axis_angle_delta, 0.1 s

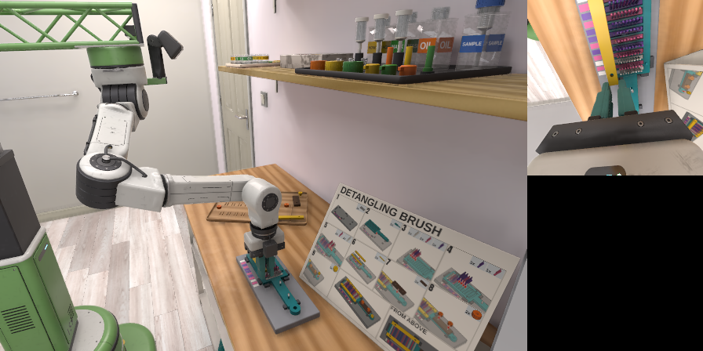R 617 -386 71, 0 0 -100, 100 6 0, 15. Base. Camera 412 -997 620, 30 87 -38, 94 -34 -4

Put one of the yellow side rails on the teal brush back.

position: -0.1 -0.2 -1.5; rotation: -0.43 0.31 -0.85 0.5; gripper: 0.0
base: 0.0 0.0 0.0
